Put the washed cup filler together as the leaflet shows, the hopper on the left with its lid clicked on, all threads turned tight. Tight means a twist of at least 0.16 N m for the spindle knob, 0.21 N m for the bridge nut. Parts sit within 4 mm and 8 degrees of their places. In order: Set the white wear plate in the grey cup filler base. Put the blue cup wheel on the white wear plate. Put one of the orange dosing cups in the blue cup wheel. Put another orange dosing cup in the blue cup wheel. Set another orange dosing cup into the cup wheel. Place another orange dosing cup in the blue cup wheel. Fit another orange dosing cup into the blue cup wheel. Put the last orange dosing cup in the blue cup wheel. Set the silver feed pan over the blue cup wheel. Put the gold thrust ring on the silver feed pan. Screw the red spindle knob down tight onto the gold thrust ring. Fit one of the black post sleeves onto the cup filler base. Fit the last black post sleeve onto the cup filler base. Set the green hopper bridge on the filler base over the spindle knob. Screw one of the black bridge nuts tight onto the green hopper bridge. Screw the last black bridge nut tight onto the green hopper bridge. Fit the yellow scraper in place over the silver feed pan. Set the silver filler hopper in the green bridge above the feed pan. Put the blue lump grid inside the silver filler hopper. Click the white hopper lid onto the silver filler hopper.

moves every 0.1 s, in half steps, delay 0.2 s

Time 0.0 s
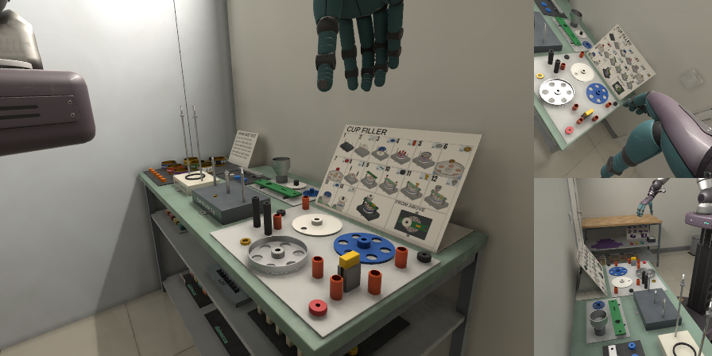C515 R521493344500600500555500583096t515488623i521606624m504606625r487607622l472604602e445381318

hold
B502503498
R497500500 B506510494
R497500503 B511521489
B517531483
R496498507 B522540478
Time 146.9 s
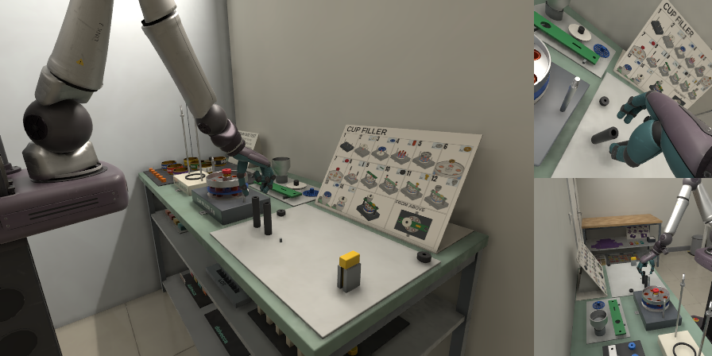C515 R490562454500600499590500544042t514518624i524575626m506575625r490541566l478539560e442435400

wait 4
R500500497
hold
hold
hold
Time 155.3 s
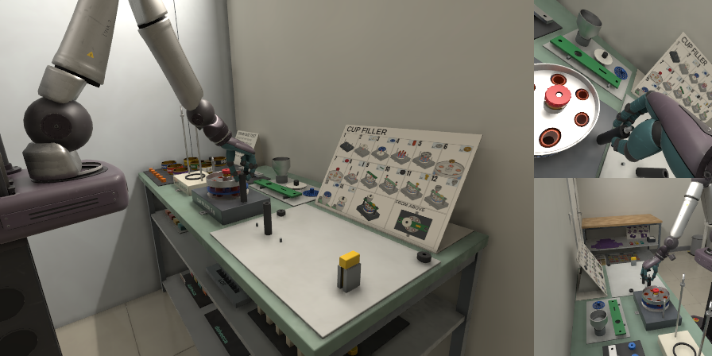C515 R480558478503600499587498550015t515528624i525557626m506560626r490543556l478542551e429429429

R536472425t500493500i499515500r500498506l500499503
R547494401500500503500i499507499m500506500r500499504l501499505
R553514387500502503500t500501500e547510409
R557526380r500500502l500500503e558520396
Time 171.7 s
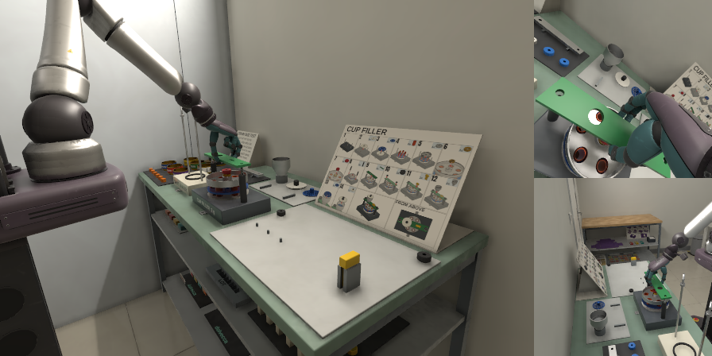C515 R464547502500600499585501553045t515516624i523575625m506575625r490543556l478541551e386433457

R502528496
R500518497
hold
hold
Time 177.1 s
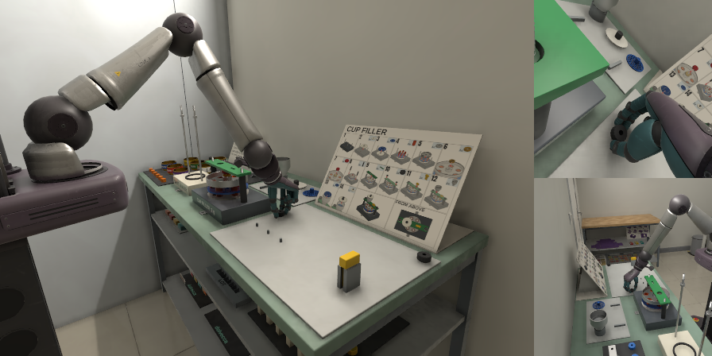C515 R509586472500600500565500576022t515523625i524560626m506561626r490540566l479539559e450459456

R497448500t501517496r500500497e476464489
R496418498i499491497m499491496r500500497l501501498e462442481
R489394502500496500500l501501498e446424472
R477378502500494500500i498492498r500500497l501501498e433414464
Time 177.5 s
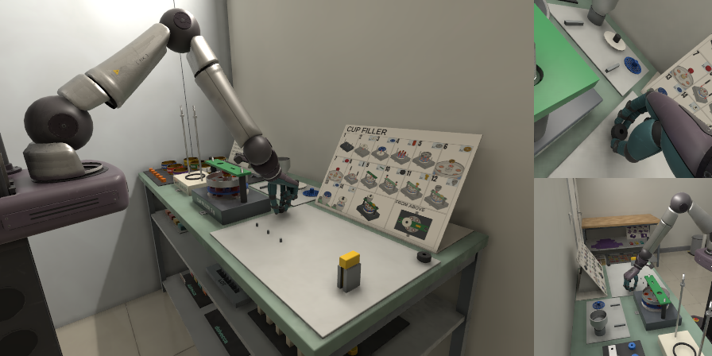C515 R508582472500600500565500576020t515526625i524561625m506561626r490540562l479539556e449456455

R463372507500490500500r500500497l500500498e419412461
R447374508500486500500
R430382514500482500500r500501498l500500498
R413394516500478500500
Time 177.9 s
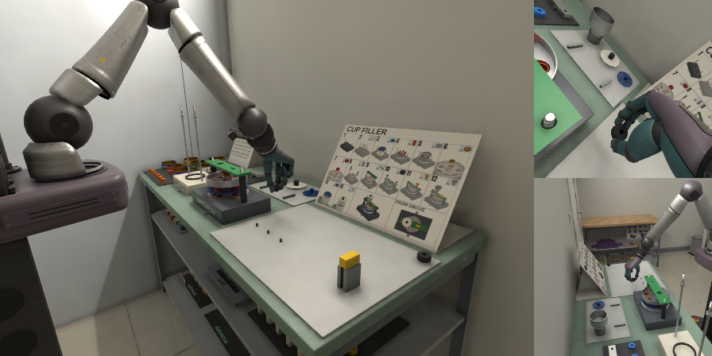C515 R505563473500600500562500578020t515526625i524561626m506561625r490540559l479540554e439443450

R400414520500474503500
R396436521500474503500r499501499l500501499
R409462517500476503500
R432490512499482501500
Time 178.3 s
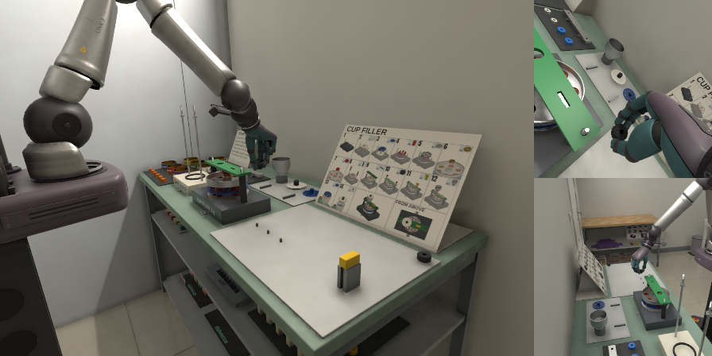C515 R491546476500600500552500585020t515526625i524561626m506561625r490541557l479540552e423431442

R457504507r500501499l500501499
R479508504500494500500
hold
hold
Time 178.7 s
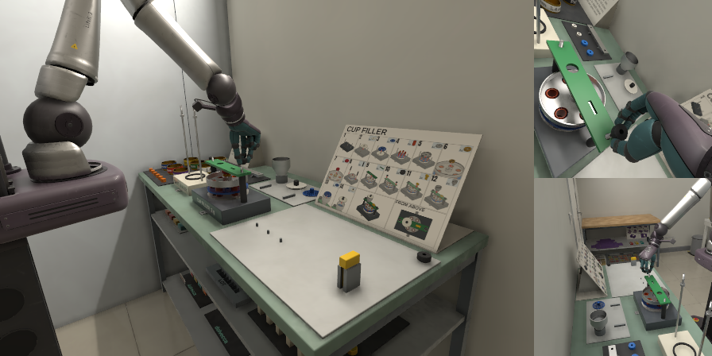C515 R481544478500600500544500590020t515526625i524561626m506561625r490542557l478542551e415426438

hold
hold
R497500494500500503500
R496504493
R497512494
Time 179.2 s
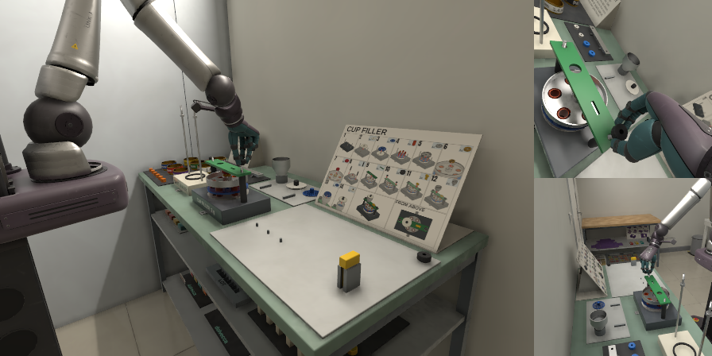C515 R480544478500600500543500590020t515526625i524561626m506561625r490542556l478542551e416426438

R499522496499500501500
R500526497
R500526497
R499518499
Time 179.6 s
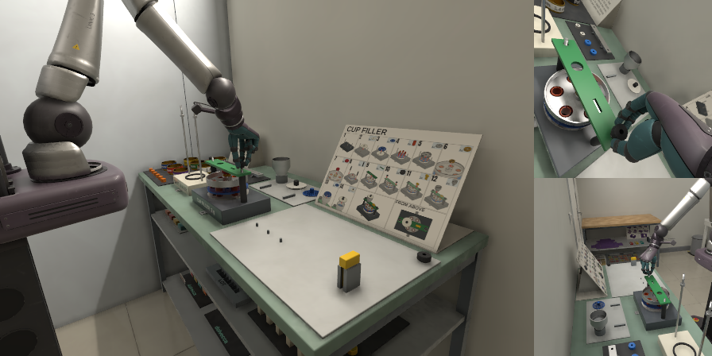C515 R480547478498600500543501590020t515526625i524561626m506561625r490542556l478542551e417427439

hold
hold
hold
hold
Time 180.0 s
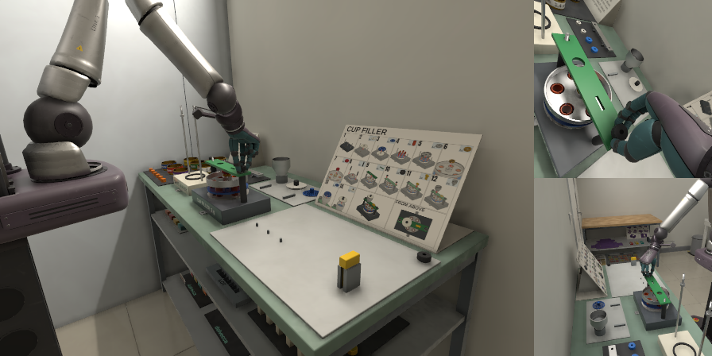C515 R480549478498600499543501590020t515526625i524560626m505560625r490542556l478542551e419428440

R505498511501500499500t500508499i499496499m500496499
R508494526502500496500t500501500i500500501m500499500
R492494529t500499500i500503500m500503500
R470494526t500499499i500506500m500506500
R454496510i500509499m500509500r500499502l500499501
R452496493t502506498i500507500r500497503l501497503
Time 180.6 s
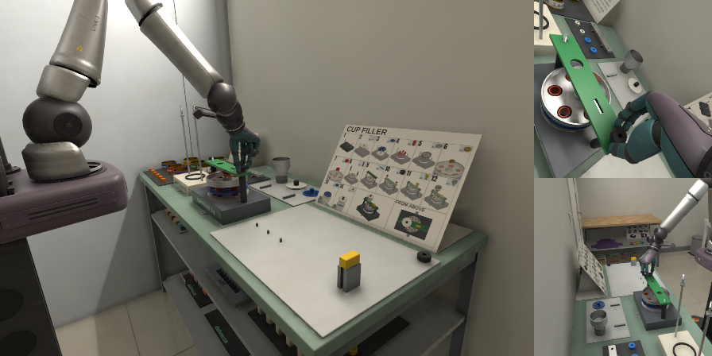C515 R480549480499600500543501590028t514517626i523560626m505560625r490542556l478542551e419429441

R468498469t501504499r500499506l500498504
R487498457t500503500m501502500r500499504l500500505
R514500451r500500503l501499504
R533500453r500500502l501499504
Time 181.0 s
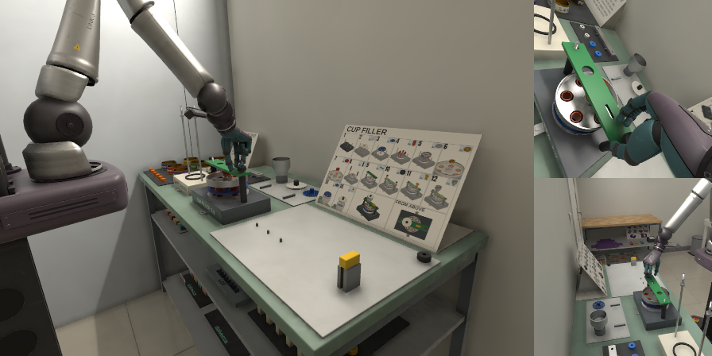C515 R473549480500600500543500590032t515522624i523569625m506568625r490540559l478540554e415426438

R552500459t500501500r500500502
R563502468m498493499r500500502
R563502485m498488498r500500502l500500501
R552502503i498492499m499490498r500500502
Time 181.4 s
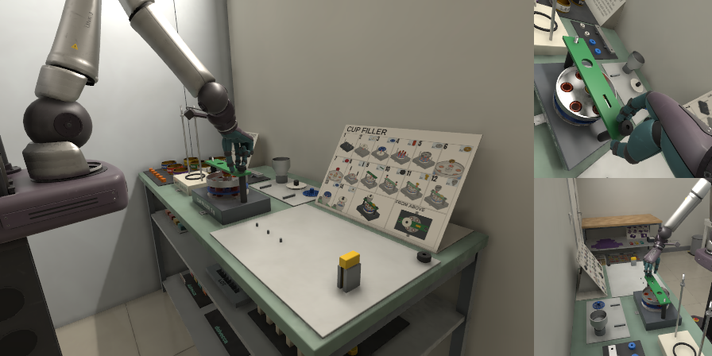C515 R477549475500600501542499591036t515524624i524571626m508579627r490540563l479539558e417427437

R530500524i499490498m500498499
R507498540i500497499m500502500
R483498546i500501500
R462498544
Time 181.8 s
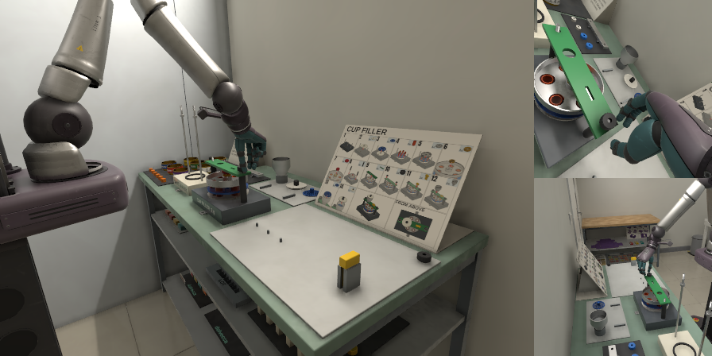C515 R485549474500600500543500590029t515524624i523569625m506566625r490540566l479539559e422429440

R447500531
R437500521
R436500505501500501500t510507500
R447498490t511511499
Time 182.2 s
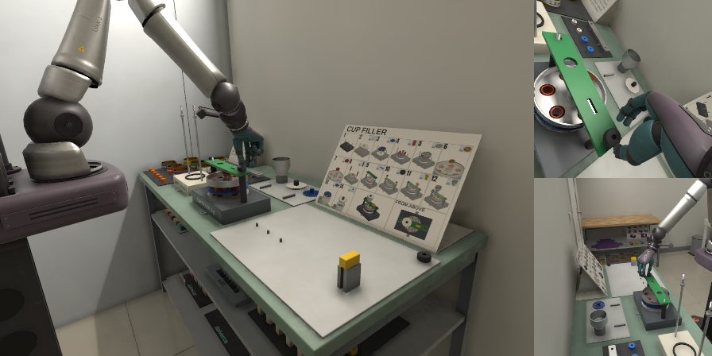C515 R483549480500600500543500590034t508521624i523569625m506569625r490540566l479539559e419429441

R470500468t504506499
R493498455t500501500
R518498450t498499500
R538500453
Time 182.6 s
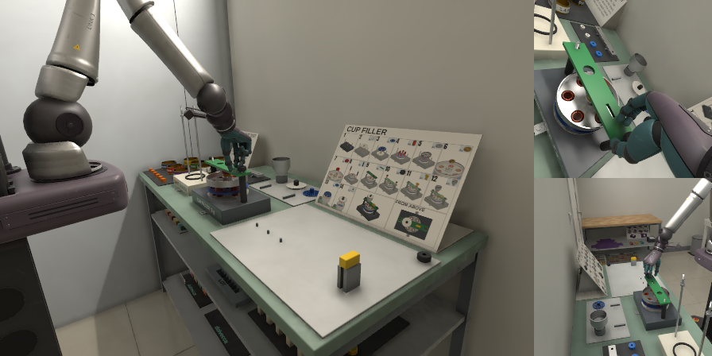C515 R473549480500600500543500590029t517526624i523569625m506569625r490540566l479539559e415426438

R555500462t499499500
R566502471m499491498
R560502488m499488498
R548502507i498491499m500493499
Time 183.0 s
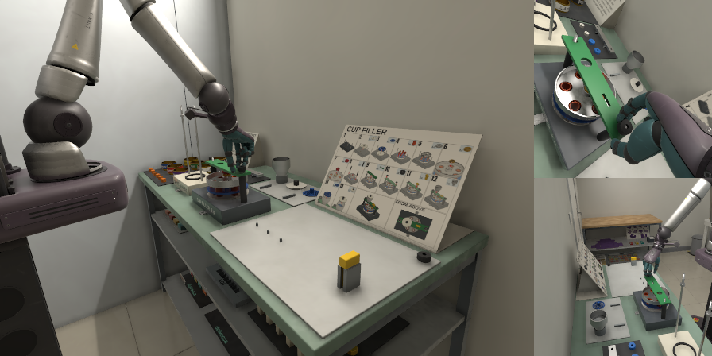C515 R477549474500600501542500591036t515525624i524572626m507579627r490540566l479539559e417427437

R525500529i499491499m500499500
R503500544i500498500m500502501
R477498546
R459498541i500502500
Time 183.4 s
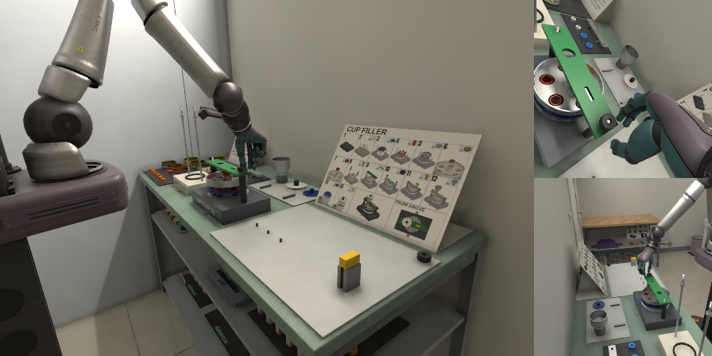C515 R485549473500600500543500590029t515524624i523569625m506567625r490540566l479539559e422429440

R444498528
R434500518
R436500502t511508500
R451498486t510511500
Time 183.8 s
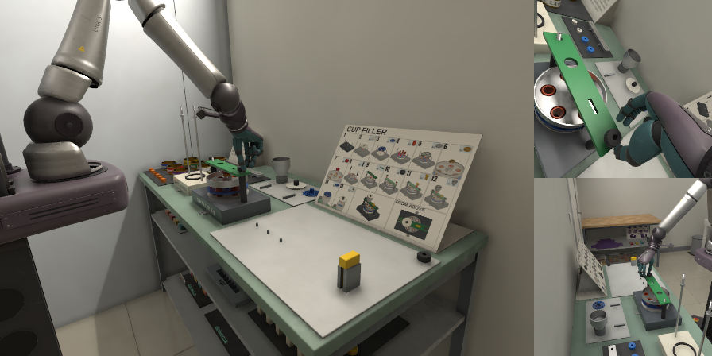C515 R483549480500600500543500590034t507520624i524569625m506569626r490540566l479539559e419429441

R477500464t503504500
R499498452t499500500
R524500450
R542500455
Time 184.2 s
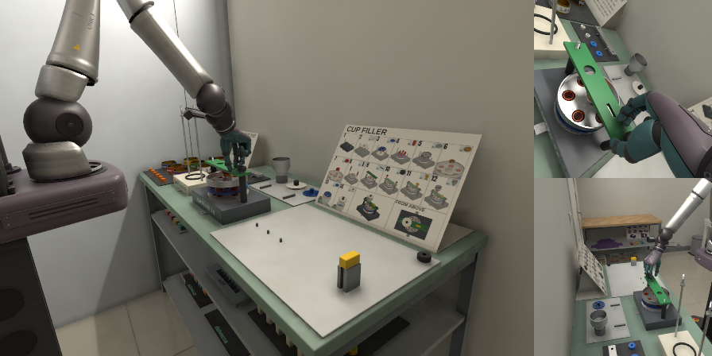C515 R473549480500600500543500590029t517525624i523569625m506569626r490540566l479539559e415426438

R559500464t499499500m499496498
R564502475m498490497
R558502492m499488497
R544502511i498490499m500495499
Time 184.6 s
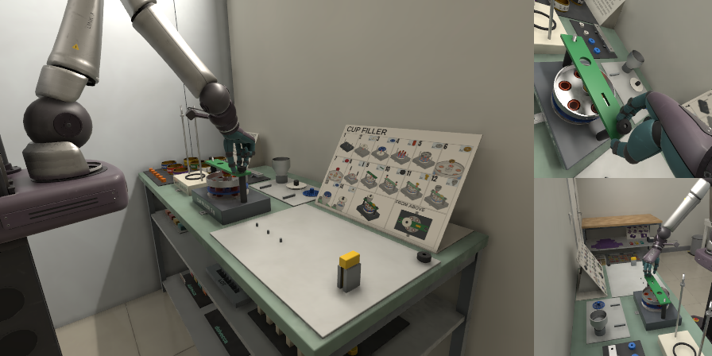C515 R476549475500600501542499591035t515525624i524571625m508579628r490540566l479539559e418427438

R520500533i499493499m500500501
R496498545i500499500m500502501
R472498546
R455498540
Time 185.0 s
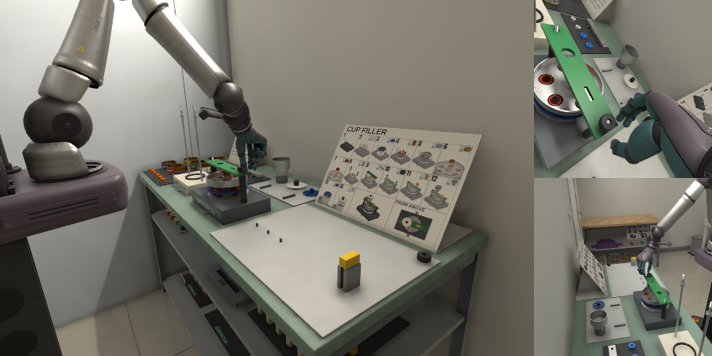C515 R485549474499600500543500590029t515524624i523569625m506567624r490540566l479539559e422430441

R443498527
R434498515t508504500
R438500498t512509500
R457500480t509512500
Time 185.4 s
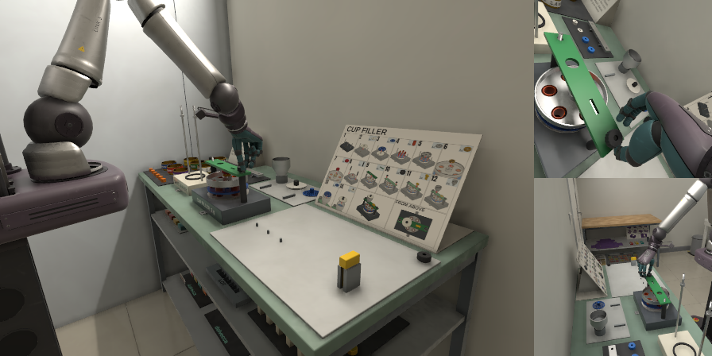C515 R481549480500600500543500590037t506517624i524569625m506569625r490540566l479539559e419429441

R481500460t501503500
R506498451t498500500
R528498451t497498500
R547500456
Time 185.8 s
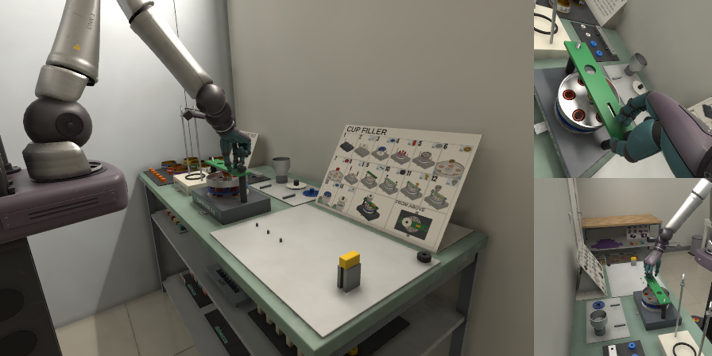C515 R473549479500600500543500590027t518526624i524569625m506569625r490540566l479539559e415426438

R562502466
R564502478m498489497
R557502496m499489497
R538500517i498491499m500497499
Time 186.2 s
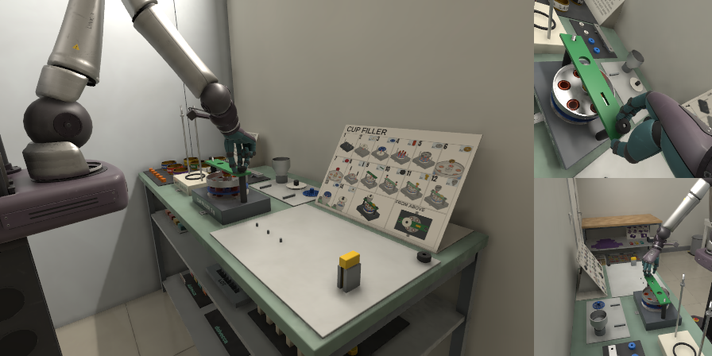C515 R478549474500600501542500591036t515525624i525574626m507577627r490540566l479539559e418427438

R513500537m500501500
R490498545i500499500m500502501
R468498544i500501500
R452498537
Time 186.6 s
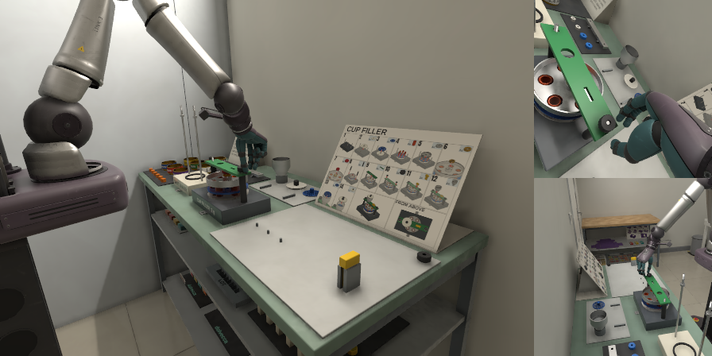C515 R486550475499600500543500590029t515524624i523568625m506567624r490540566l479539559e422430441

R440500524t503501500
R435500512t509504500
R442500494t513510500
R463498475t507509499
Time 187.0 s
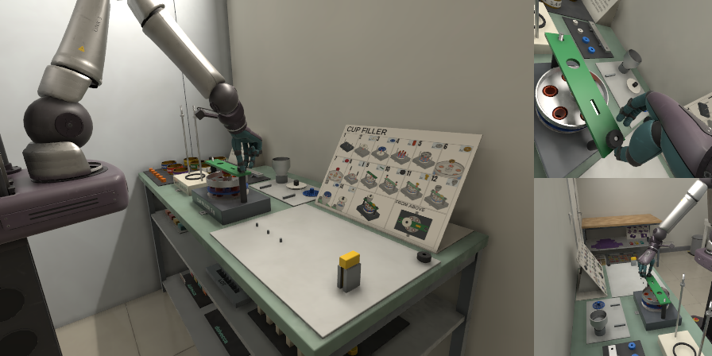C515 R481550480500600500543500590038t505516624i523569625m506569625r490540566l479539559e419429441

R487500457t501502500
R510498449t498499500
R533500453
R551500458
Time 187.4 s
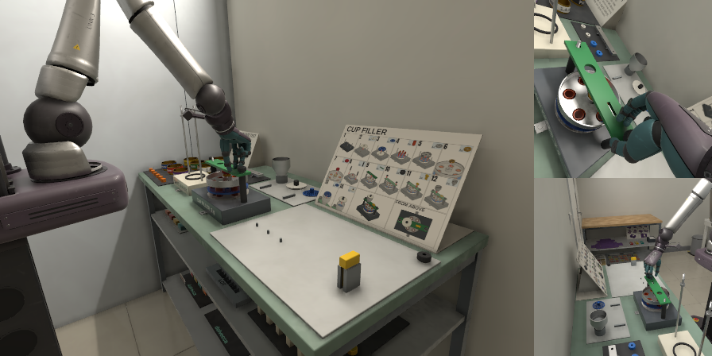C515 R473550479500600500543500590028t518526624i523569625m506569625r490540566l479539559e415426438

R563502468m499493498
R563502482m499488497
R551502501i498493499m500491497
R535500522i498490499m500499500
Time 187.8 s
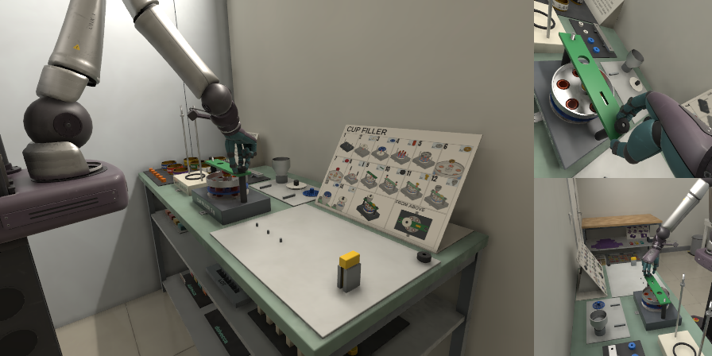C515 R478549474500600501542499591036t516524624i525573626m507578627r490540566l479539559e419428438

R509498538i500497500m500502501
R490498545i501500500
R483498535
Ri500501500
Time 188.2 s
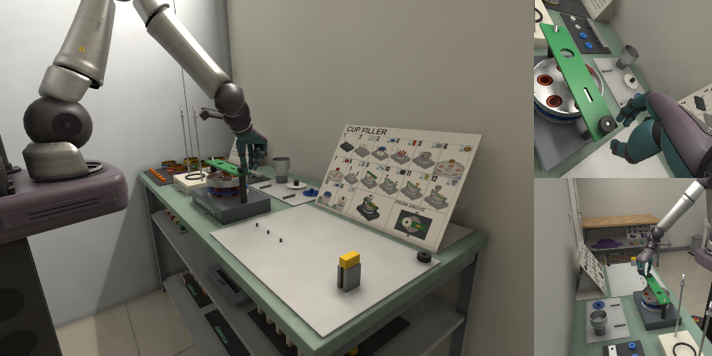C515 R486550475499600500543500590029t516524624i523568625m506568625r490540566l479539559e422430441

Rt502502500
Rt504504500
Rt505505500
R496500501t506507500
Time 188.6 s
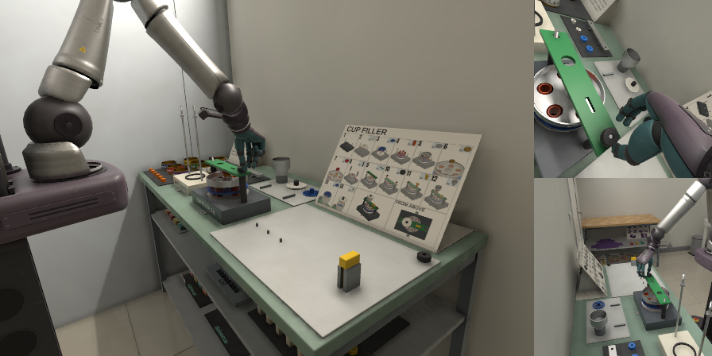C515 R484550480500600500543500590034t511520624i524569625m506569625r490540566l479539559e421430442

R484500507t507508499
R464500515t508508499
R446500518t509509499
R433500514t513509499
R436500500t516513499
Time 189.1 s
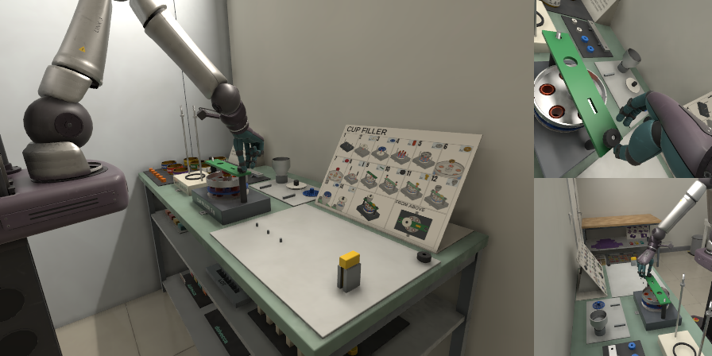C515 R482550480500600499543500590035t506520624i524569625m506569625r490540566l479539559e420430442

R457498480t510515498
R484498457t498500500
R509498448t494495501
R531500449
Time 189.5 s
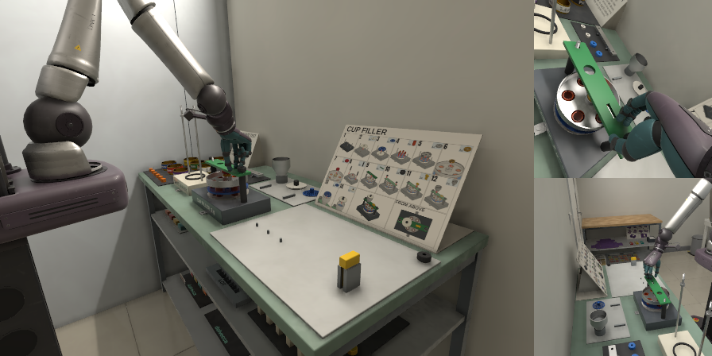C515 R473550480500600500543500590023t522531623i524569625m506569625r490540566l479539559e416427439

R549500459
R563502468
R564502483t499499500m498488497
R554502502i498493499m499490497
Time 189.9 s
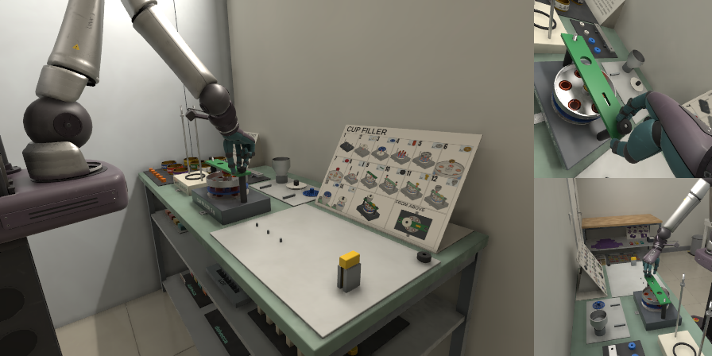C515 R477550474500600501542500591035t516525624i525573626m507578627r490540566l479539559e418427438

R533500524i498491499m500498500
R506498541m500501501
R482498548i500501500m500503501
R461500543i500501500
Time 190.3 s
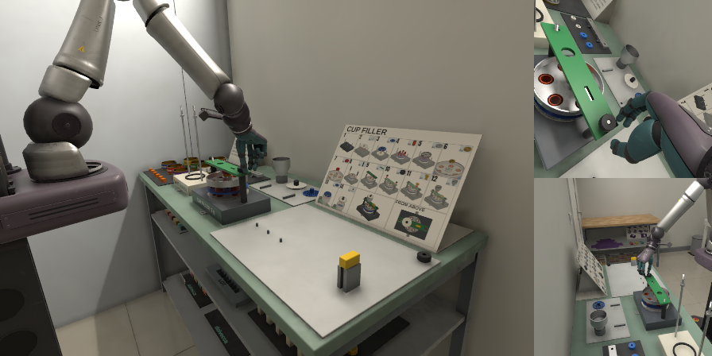C515 R486550475499600500543500590028t515524624i523568625m506567625r490540566l479539559e422430441

R444500531
R434500518t505503500
R435498504t511507500
R449498487t512511500
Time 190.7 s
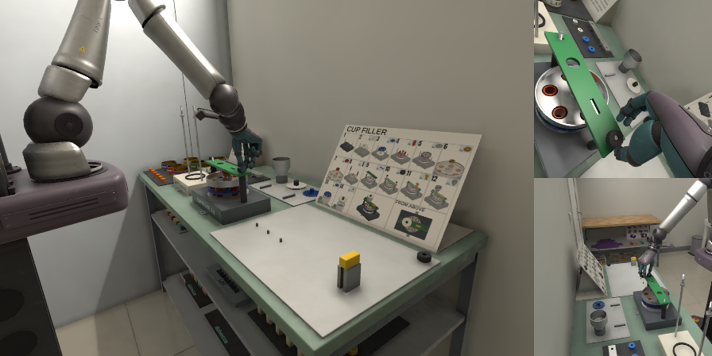C515 R481550480500600500543500590038t506516624i523569625m506570625r490540566l479539559e420429442

R474498464t504505500
R501500452t499500500
R526498448
R544500456
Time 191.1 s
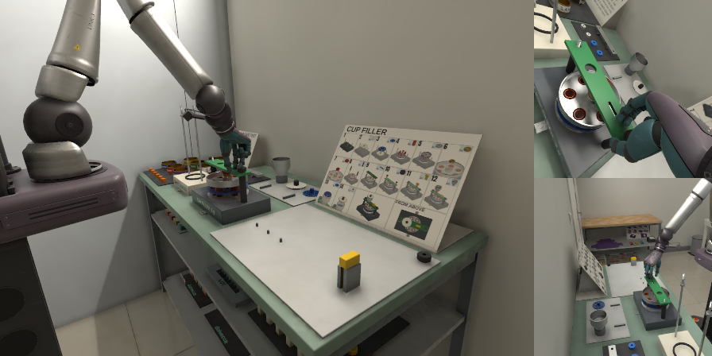C515 R473550479500600500543500590028t518526624i523569625m506570625r490540566l479539559e416427439

R562500464m499495499
R566500476m498490498
R562500493m499488497
R542500515i498491499m500495499
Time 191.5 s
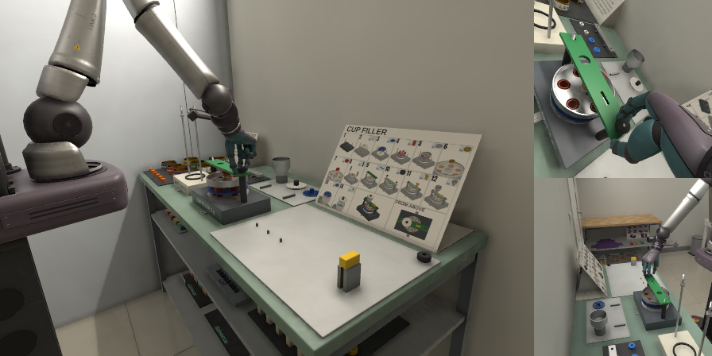C515 R479550474499600501542500591036t516525624i526575626m506575627r490540566l479539559e419427438

R516500537m501500500
R488498536i500499500m500502501
R461498517i500501500
R455498499
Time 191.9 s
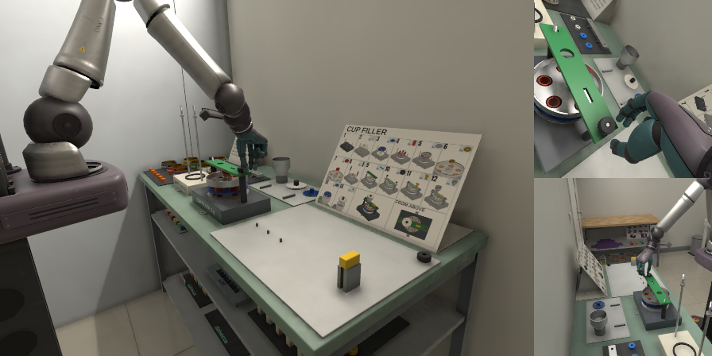C515 R486550476499600500543500590028t516524624i524568625m506567625r490540566l479539559e422430441

R465498492m500501500
hold
hold
hold
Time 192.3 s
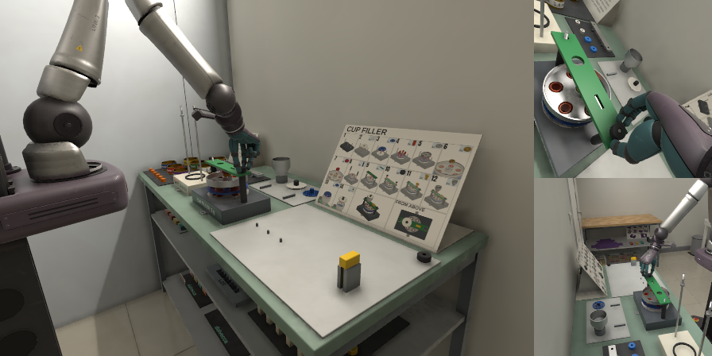C515 R480550477500600500543500590030t515524624i524569625m506569625r490540566l479539559e419428440

hold
Rt500512500i500488500m500488500
R500494497
Rt500504500i500496500m500497500
Rt501513495i499497497m500496496r500501499l500500499
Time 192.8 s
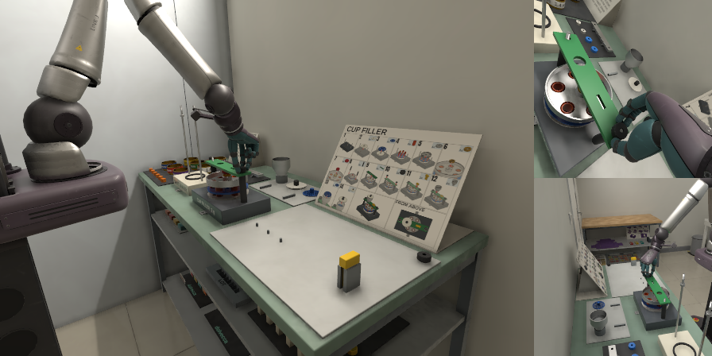C515 R479550477500600500543500590022t515528625i524564626m506565626r490540566l479539559e419428440

Rt502526489i498491495m500490493r500500497l501500497
R499498499500506500500t504534485i497485494m499485492
R500496500501530499500t503532486r500500497l501501497
R500494500501556499500t503533486i497483494m499483493r500500497l501501497e465490500
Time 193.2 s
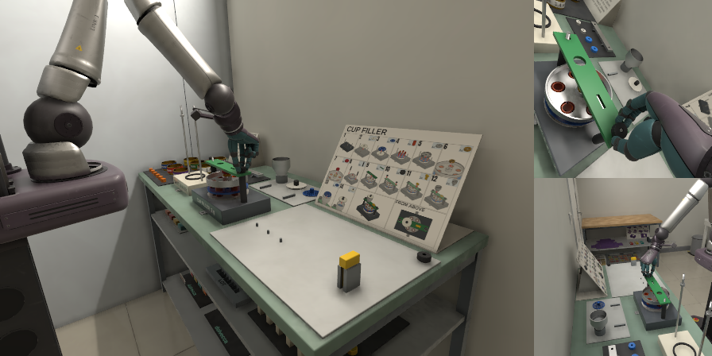C515 R479550477500600500543500590020t516530624i524564625m506565625r490540564l479539558e419428440

R500494500501578499500
R501496499500588500500r500500497l500500498
R501496499500592500500
R500496497500594500500t509534485i498486495r500501497l500500498
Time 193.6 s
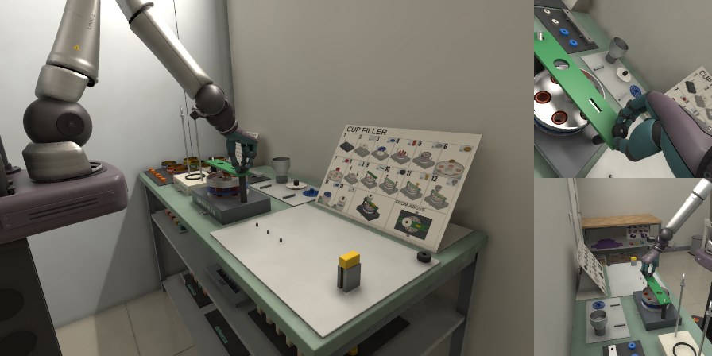C515 R479550477500600500563500578018t512530624i523563625m505564625r490540561l479540555e415427440

R500496497500594500500
R500496497500594500500
R500496497500594500500t511534485r499501499l500501499e447522555
R500496494499594499500
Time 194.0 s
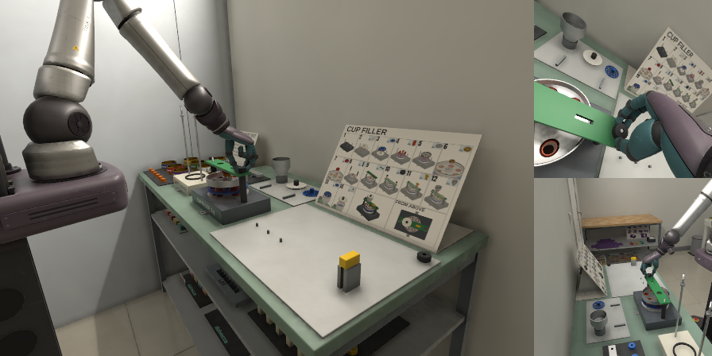C515 R479550477500600501595500532018t509530624i524561625m505564625r490541558l479540552e405428446

R500496494499594499500t515534485m500483492
R499496496499590499500t517534485m500482492r500501499l500501499
R497496500500564500500i496484494m500486493
R497496503t518533485r500501499
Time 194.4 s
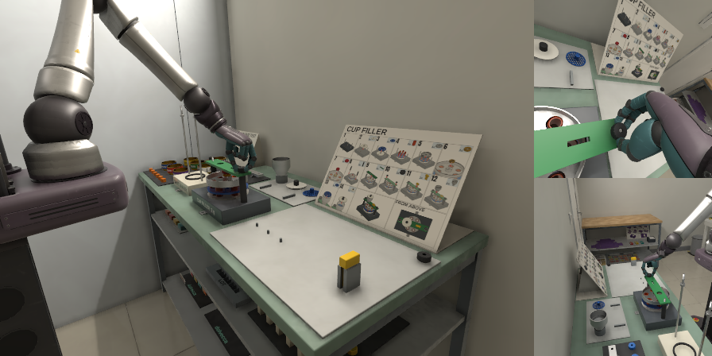C515 R479550477501600500598499481016t507531623i525562625m506562624r490542557l478541552e398432455

R497496503501516501500t520533485
Rt519532485i496481493m499490495
hold
hold
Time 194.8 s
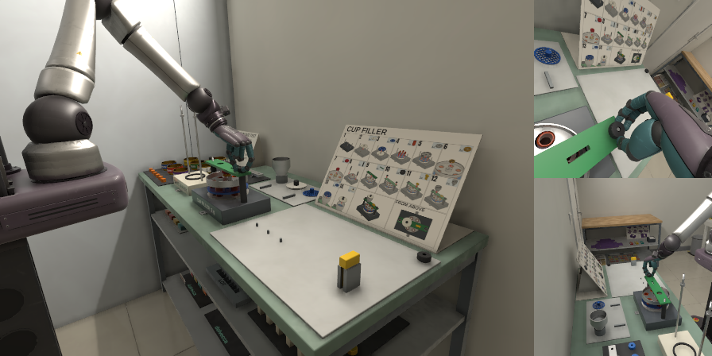C515 R479550476501600500592499460014t508533623i524564625m506559623r490542556l478542551e397434459

R503494509t511517495i498489497m500495498
R503490509t500499500i501500500m501500500
R503476509t500498500i501502500m500502500
R507460504t501496500i500504500m500504500
R527456485500494500500t504490500i500510499m500510500r500499502l500499501
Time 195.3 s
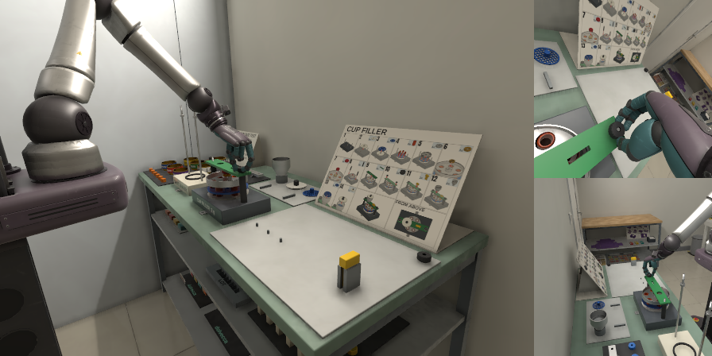C515 R479549476500600500591500459017t507531623i524565626m506561624r490542556l478542551e397434459

R554464458500492500500t505484501i499512500m500517501r500497503l501497503
R583484433500490500500t505487501m500513501r500498506l501498505
R600500419500488500500t504493501m500507501r500499504
R609514414500488500500r500500503l500500502
